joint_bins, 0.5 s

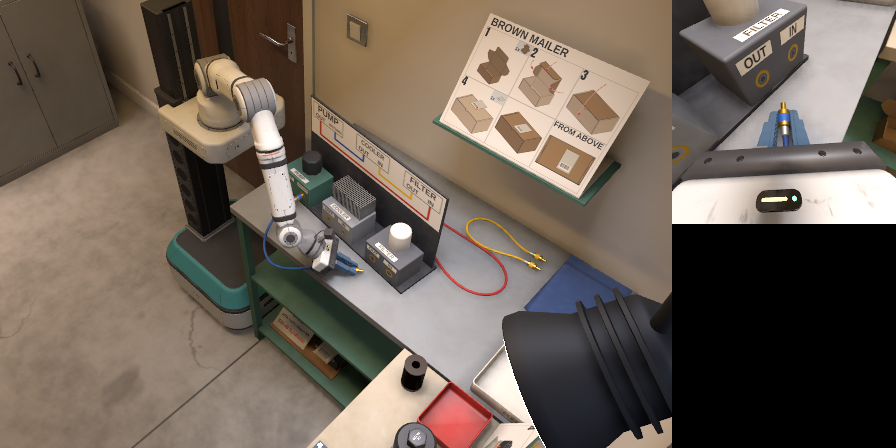R joints 21 62 93 104 45 30, 735 -91 18, 67 48 -57, 58 -82 0, 16. Torso joints 564. Base. Camera 1383 -903 1374, -44 50 -75, 73 68 2

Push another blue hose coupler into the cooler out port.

136 111 138 91 140 140 0 128 128 128 128
